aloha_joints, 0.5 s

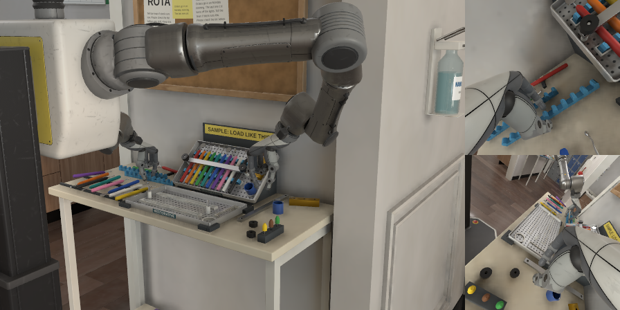R joints 74 80 -110 107 -39 34 88, 472 -271 118, -1 0 -100, -1 100 0, 8, tips 16 33 134, 17 67 136, 7 47 81, -11 44 71. L joints 29 59 -63 114 11 -61 79, 587 282 19, 5 0 -100, -100 -5 -5, 12, tips 15 -31 134, 17 -70 135, 7 -47 80, -11 -43 71. Torso joints 821. Camera -645 -1021 545, 77 59 -25, 60 -80 -1
[0.498, 1.025, -1.092, 1.995, 0.198, -1.073, 1.382, 0.11, 0.015, -0.031, 0.134, 0.017, -0.070, 0.135, 0.007, -0.047, 0.080, -0.011, -0.043, 0.071, 1.292, 1.398, -1.921, 1.860, -0.686, 0.596, 1.531, 0.08, 0.016, 0.033, 0.134, 0.017, 0.067, 0.136, 0.007, 0.047, 0.081, -0.011, 0.044, 0.071, 0.821]

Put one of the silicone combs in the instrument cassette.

[0.498, 1.026, -1.091, 1.996, 0.198, -1.072, 1.382, 0.02, 0.016, -0.039, 0.134, 0.017, -0.063, 0.135, 0.007, -0.047, 0.080, -0.011, -0.043, 0.072, 1.292, 1.398, -1.921, 1.860, -0.685, 0.596, 1.531, 0.08, 0.015, 0.034, 0.134, 0.017, 0.068, 0.136, 0.006, 0.047, 0.080, -0.011, 0.044, 0.071, 0.821]
